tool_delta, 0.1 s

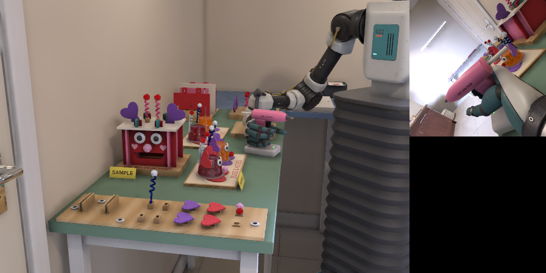R 211 354 1318, 60 8 -79, -79 -3 -61, 23, tips 13 0 124, 20 38 112, 5 37 104, -8 22 73, -22 43 104. Base. Camera 434, 0 27 96, 100 0 0

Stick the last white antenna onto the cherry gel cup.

R500500500500500500502t499498499i500499499m500500499r500500493l500500500 B500500500
